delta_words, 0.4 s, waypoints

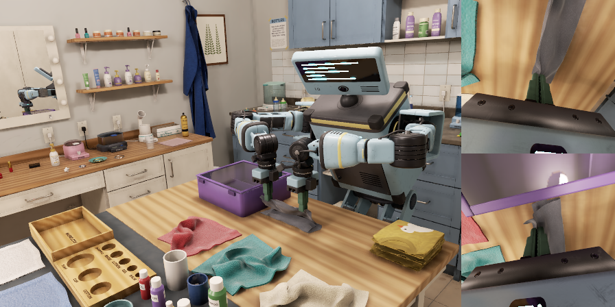R 104 538 1263, 0 100 1, 77 -1 64, 2. L 212 534 1144, -1 100 0, 77 1 64, 2. Base. Camera 619, -2 27 96, 100 7 0

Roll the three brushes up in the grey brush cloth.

R right 17 up 15 away 14 tipaway 0 close 1 L right 17 up 15 away 14 tipright 1 close 2 B500500500
